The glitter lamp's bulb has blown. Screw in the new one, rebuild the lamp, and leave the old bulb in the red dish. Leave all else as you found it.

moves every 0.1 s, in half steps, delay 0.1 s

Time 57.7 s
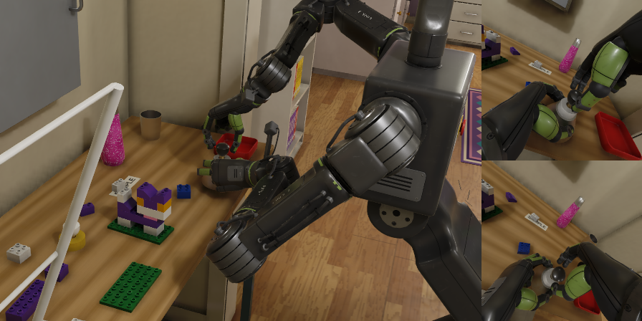C527 R502663589499600499417500556041t515519624i524575626m506575625r490540566l478539560e555585636 L503676588486547587599500516056t515487624i524420625m506412626r490457556l478458551e512660478

R503500499500610496500
R503500499500592496500e452518443
R504500497502570496500
R504498497501540498500
hold
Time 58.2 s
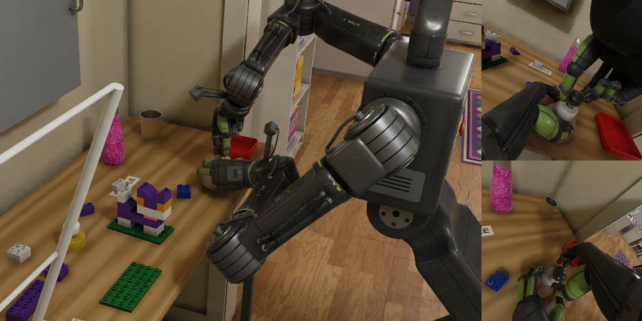C527 R502663588500600500485500599041t515519624i524575626m506575625r490540566l478539560e544589624 L503676588486547587599500516056t515487624i524420625m506412626r490457556l478458551e512660478

R502498501500502500500
hold
Rt500503500i500495500m500497500
R500498500t500505500i500494500m500495500
R499496502i500494500m500495500
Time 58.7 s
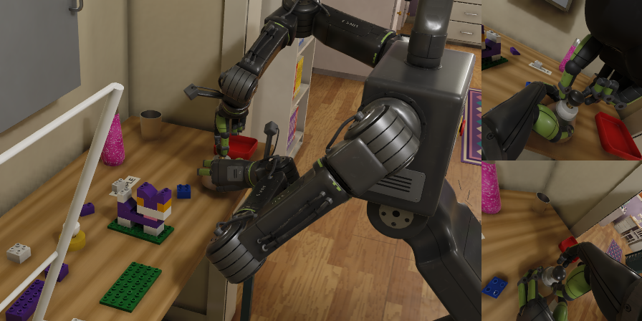C527 R502663588500600500487500599036t515521624i524571626m506572625r490540566l478539560e544589623 L503676588486547587599500516056t515487624i524420625m506412626r490457556l478458551e512660478

Rt500504500i500494499m500495500
Rt500503500i500494500m500495500 Lt502464491
Rt500503500i500494500m500495500
Rt500501500i499499500m500499500
Rt501509498i499496498m500497498r500500499l501500499
Rt502517496i498493497m500493497r500500497l501500497
Rt502520495i499491497m500491497
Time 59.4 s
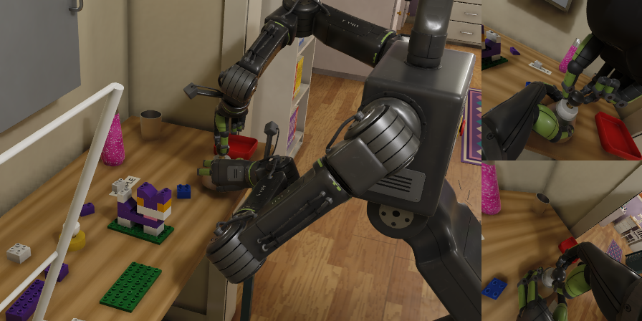C527 R502663589500600500487500599027t515525624i524566625m506567625r490540565l479539559e544589624 L503676588486547587599500516056t515487624i524420625m506413626r490457556l478458551e512660478

R503498499500498500500t502518495i499491497r500500497
R503498499500482500500t502519495i499489497m499490497r500500497l501500498
R502498501499458502500l501500498
R502498501499430502500t501518495r500500497l500500498e531480537
R502498501501404503500r500500497l500500498
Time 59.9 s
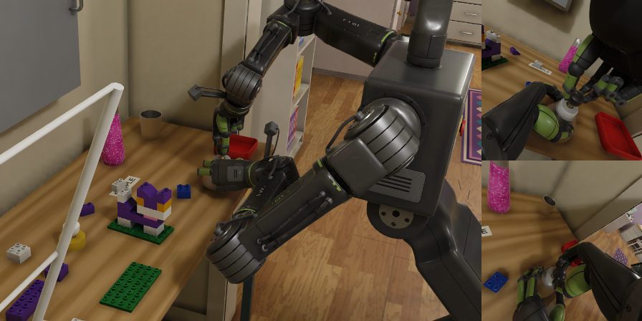C527 R502663589500600500466500594025t516526624i524565625m506566625r490540561l479539555e548587628 L503676588486547587599500516056t515487624i524420625m506413626r490457556l478458551e512660478

R502496501501392503500e563480566
R502496501501390503500r500501497l500501498
R501496503501390503500e578494567
R501496503501390503500
R499494502500402504500t500519494i498490497r500501499l500501499e564492542
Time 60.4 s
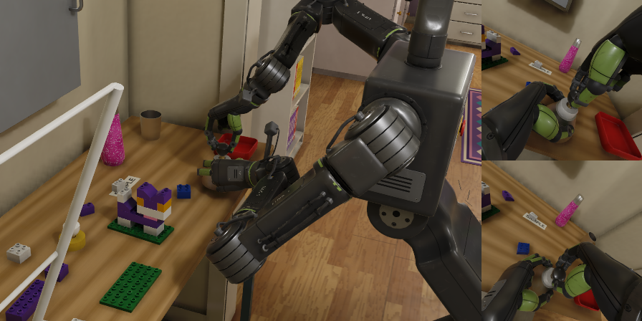C527 R502663588501600500402501521025t516525624i524565625m506566625r490541557l479540552e566584645 L503676588486547587599500516056t515487624i524420625m506413626r490457556l478458551e512660478

R499494502498418504500
R500496500499426502500e522460500
R498494499499438502500t499519495r499501499l500501499
R497494501499452502500
R495494502501458503500e502500501
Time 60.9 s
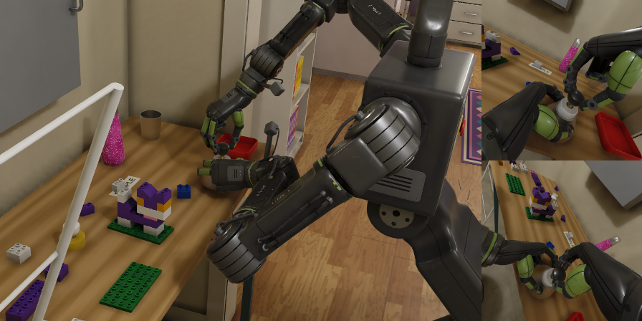C527 R503664589501600500412501452025t516526624i524565625m506566625r490542556l478542551e572576645 L503676588486547587599500516056t516487624i524420625m506413626r490457556l478458551e512660478

R494494504501460503500
R496494505499460502500
R496494505499452502500
R496496503499440502500
R498496504499432502500t498519494r500501500e483560503
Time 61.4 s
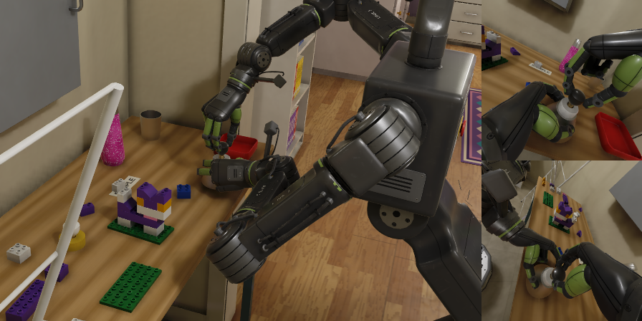C527 R502663589500600501440501420025t516526624i524565625m506566625r490542556l478542551e572590650 L502676588486547587599500516056t517487624i524420625m506413626r490457556l478458551e511660478

R496496503499422502500
R497496501502406501500
R498498499502394501500e432538456
R498498499500390500500e422520440 Lt499464491
R498498499500390500500
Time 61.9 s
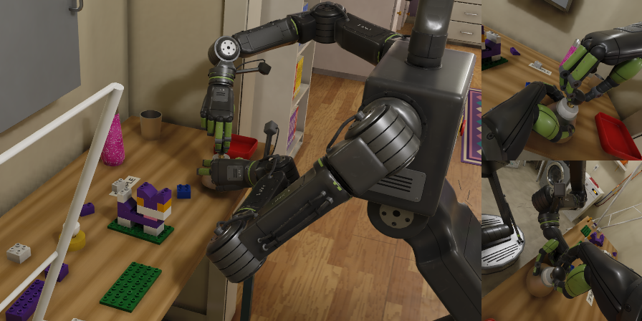C527 R502663589500600500520501402025t515526624i524566625m506567626r490543556l478542551e558600642 L502676588486547587599500516056t517487624i524420625m506413626r490457556l478458551e512660478

R498498499502390501500e426506424
R498498499501388503500
R498498499502388501500t498517495m500489496e444496424
R499498497502390501500
R499498497504390502500e465486440
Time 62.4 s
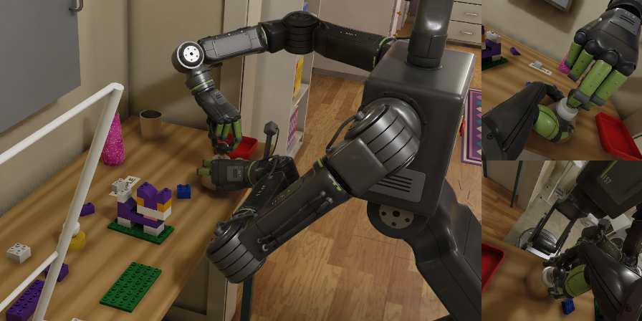C527 R502663589500600499594500467025t514527624i524566625m506568626r490543556l478542551e542601623 L502676588486547587599500516056t516487624i524420625m506412626r490457556l478458551e512660478

R501498498504400502500
R501498498502420501500
R501498498500448500500e494488486
R503498499500476500500
Rt502518495
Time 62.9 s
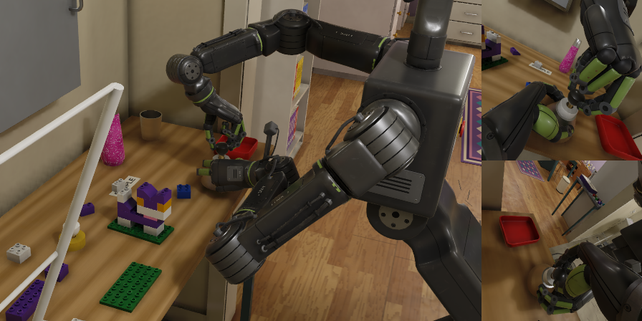C527 R502663589500600499593500537025t513526624i524565625m506567625r490543556l478542551e539597617 L502676588486547587599500516056t515487624i524420625m506412626r490457556l478458551e512660478

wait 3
Rt502515496i499493498m500492497
Rt501506499i500497499m500497499
Rt500499500i500501500m500501500
R501496498502504501500t500497500i500503500m500503500
R501496498500522500500t500495500i500505500m500505500
R501498498500546500500t501493500i500509500m500507500r500500503l500500502
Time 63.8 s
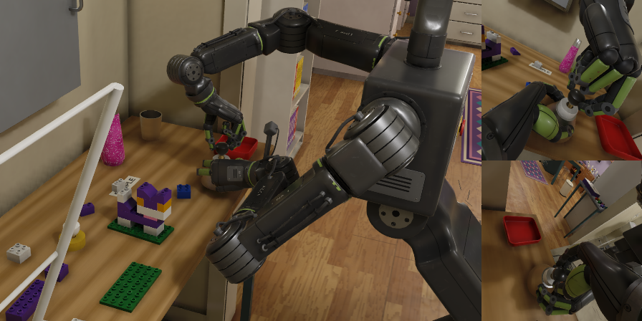C527 R502662589500600500595500532031t513523624i524568625m506570626r490543556l478542551e539598617 L502676588486547587599500516056t515487624i524420625m506412626r490457556l478458551e512660478

R502498501500576500500t501496500i500508500r500499504l501498505e508514520
R502498501498600499500t502498500i500505500m500503500r501496505l501497505
R502496501498610499500i500501500r500498506l501498505e527510549 L503500499500500500500
R501496503499610497500r500500504l500500503 Le500500500
R502496501498610499500r500501503l500500503
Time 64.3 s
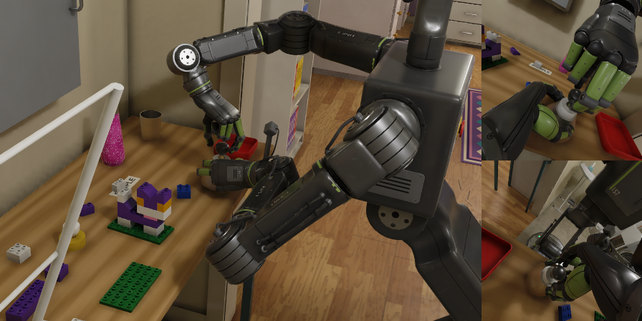C527 R502663589500600501584500446042t515518624i524575625m506575626r490540563l478540557e545600628 L502676588486547587599500516056t515487624i524420625m506412626r490457556l478458551e511661478

R502496501498610499500r500500502
R502498501498610499500e574502576 L503500499
R500496500498610499500r500499501e578488569
R503496499497610501500r500500501
R504498497497608501500r500500501e576470550
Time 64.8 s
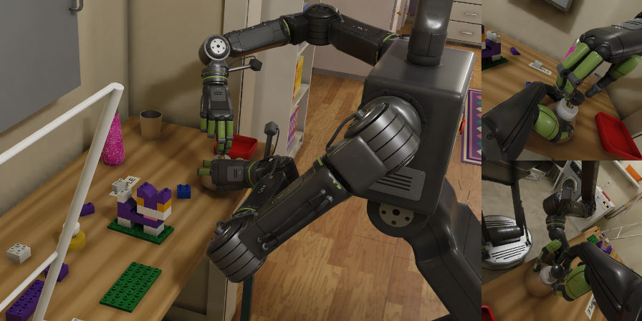C527 R502663589501600501497501400042t515518624i524575625m506575626r490540565l478539559e564599647 L503676588486547587599500516056t515487624i524420625m506412626r490457556l478458551e512660478

R502496496497596501500
R502498496498584499500e533440510
R500498496498574499500
R501496494498558499500e500418478
R503496495498544499500
